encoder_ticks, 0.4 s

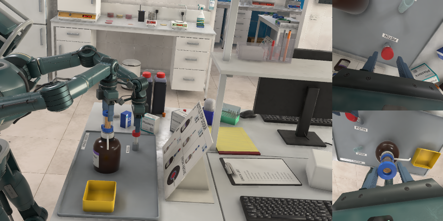R joints 109 12 -93 79 -72 95 41, 474 -7 251, 1 0 -100, 44 -90 0, 53. L joints 106 19 -122 62 -63 76 -136, 590 164 127, 0 1 -100, -16 99 1, 53. Torso joints 446. Base. Camera 629 -1419 891, 5 92 -39, 100 -2 9
3291,2187,996,2950,1226,3127,2517,53,3259,2266,663,2748,1328,2913,501,53,446,0,0,2048

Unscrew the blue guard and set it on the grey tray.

3332,2181,939,2946,1274,3094,3113,53,3260,2266,663,2748,1329,2914,501,53,446,0,0,2048
